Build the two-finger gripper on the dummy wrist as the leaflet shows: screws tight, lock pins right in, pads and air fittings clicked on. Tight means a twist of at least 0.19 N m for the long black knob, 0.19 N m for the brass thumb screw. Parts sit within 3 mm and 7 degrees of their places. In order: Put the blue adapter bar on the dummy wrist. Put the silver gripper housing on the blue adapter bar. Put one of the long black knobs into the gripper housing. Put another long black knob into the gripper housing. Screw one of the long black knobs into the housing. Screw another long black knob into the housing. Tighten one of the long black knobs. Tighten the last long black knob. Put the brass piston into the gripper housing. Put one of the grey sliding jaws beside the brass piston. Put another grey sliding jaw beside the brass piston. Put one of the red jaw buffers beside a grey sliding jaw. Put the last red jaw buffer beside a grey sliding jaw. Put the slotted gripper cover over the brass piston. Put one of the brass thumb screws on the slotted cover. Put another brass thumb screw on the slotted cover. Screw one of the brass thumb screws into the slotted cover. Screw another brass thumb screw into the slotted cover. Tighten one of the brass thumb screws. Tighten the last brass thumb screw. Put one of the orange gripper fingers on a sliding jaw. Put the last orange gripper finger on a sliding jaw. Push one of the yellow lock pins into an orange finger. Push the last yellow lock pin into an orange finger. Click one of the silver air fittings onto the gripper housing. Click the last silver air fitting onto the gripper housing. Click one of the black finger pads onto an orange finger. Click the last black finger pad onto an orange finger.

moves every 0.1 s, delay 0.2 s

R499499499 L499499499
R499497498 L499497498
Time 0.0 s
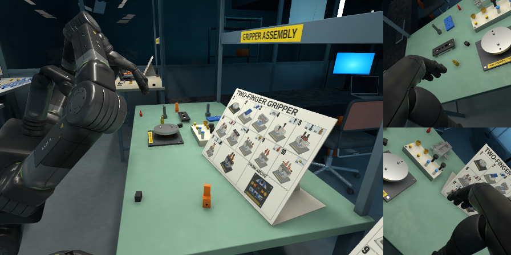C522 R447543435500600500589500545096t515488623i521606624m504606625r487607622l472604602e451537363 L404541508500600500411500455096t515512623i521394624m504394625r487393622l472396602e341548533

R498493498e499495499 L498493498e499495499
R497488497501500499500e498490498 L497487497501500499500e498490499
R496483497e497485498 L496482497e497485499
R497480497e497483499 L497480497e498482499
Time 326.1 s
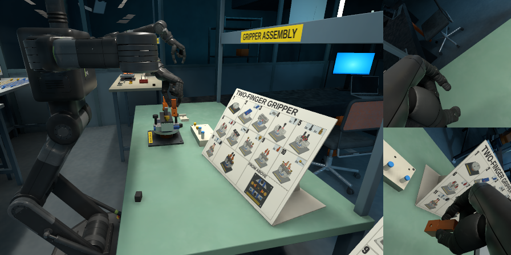C522 R483559462505595470599498511006t515532624i516560625m507545563r490542556l478542551e469510392 L481530607501600501402501479017t515476624i516431626m507457574r490460566l479461560e381500612

R481497551500497500500e501462563
R482495546500497499500e498474556
R486501537e498492546
R489504529500498500500e499503535
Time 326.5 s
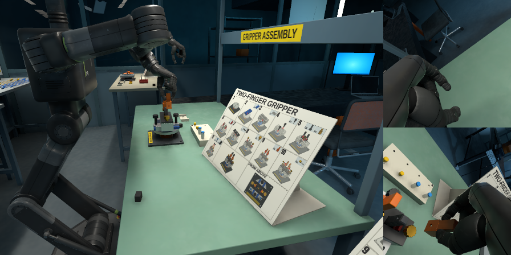C522 R476558483506595469599498516006t515532624i516560625m507545563r490542556l478542551e473494418 L480530608500600501402501479017t515476624i516431626m507457574r490460566l479461560e381500612

R494504516
hold
hold
hold
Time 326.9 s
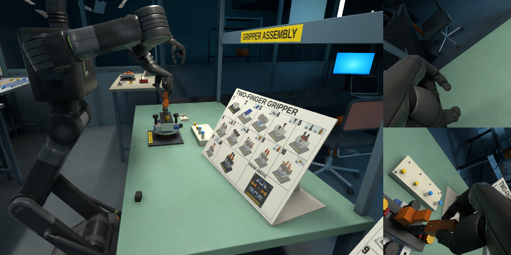C522 R472559493507595469598498518006t515532624i516560625m507545563r490542556l478542551e472492432 L480530607500600501402501479017t515476624i516431626m507457574r490460566l479461560e381500612

hold
hold
R499499499
R499499498
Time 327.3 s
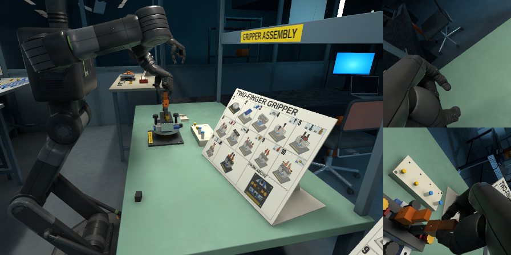C522 R472559493507595469598498518006t515532624i516560625m507545563r490542556l478542551e472492432 L480530607500600501402501479017t515476624i516431626m507457574r490460566l479461560e381500612

hold
hold
hold
R499500498500501500500
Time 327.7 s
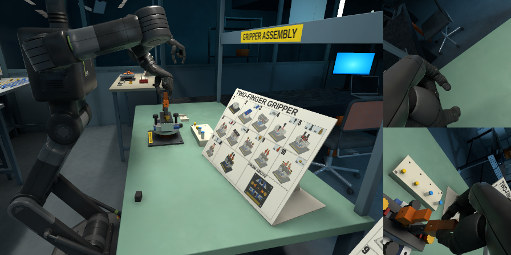C522 R472559493507595469598498518006t515532624i516560625m507545563r490542556l478542551e472492432 L480530607500600501402501479017t515476624i516431626m507457574r490460566l479461560e381500612

R499501498499502499500
R499502498
R499503498
R499503498
R499503499
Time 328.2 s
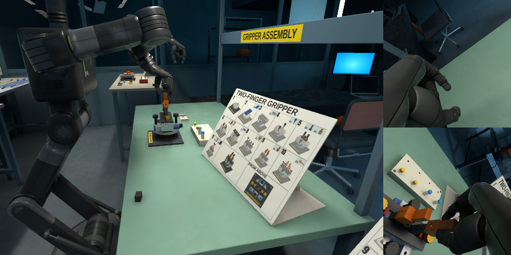C522 R472560493508594468599497516006t515532624i516560625m507545563r490542556l478542551e472493433 L480530607500600501402501479017t515476624i516431626m507457574r490460566l479461560e381500612

hold
R499500499
hold
hold
